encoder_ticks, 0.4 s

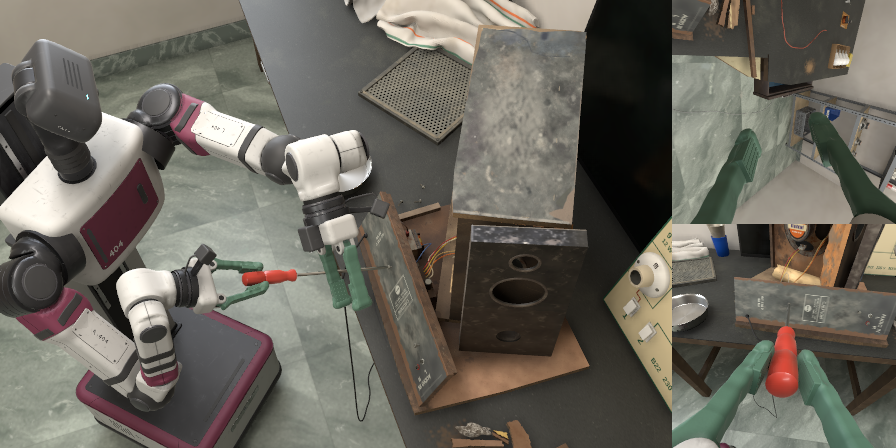R joints 37 5 138 -136 106 -165, 395 3 196, 57 70 -43, 69 -69 -21, 21. L joints 93 14 51 -138 91 96, 616 -40 358, 54 -54 -64, 67 -19 72, 48. Torso joints 591. Camera 933 -523 1349, -33 49 -81, 88 46 -8
2472,2106,3623,505,3252,172,21,3101,2206,2628,482,3085,3146,48,591

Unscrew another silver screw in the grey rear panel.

2459,2110,3643,499,3236,631,0,3102,2205,2626,482,3084,3144,48,591
